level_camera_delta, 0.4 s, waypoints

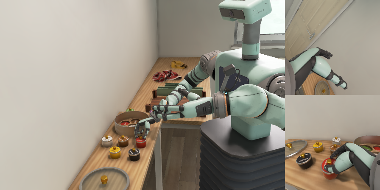R -51 694 1164, -23 64 -73, -95 0 30, 15, tips 13 20 105, 13 58 106, 5 37 62. L 53 275 640, -67 1 74, 72 -23 65, 81, tips 13 10 103, 18 -89 104, 3 -89 105. Base. Camera 746, -2 37 93, 100 6 0

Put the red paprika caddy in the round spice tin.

R500503500500500500490t500507500i500492500m500500500 L500500500 B500500500
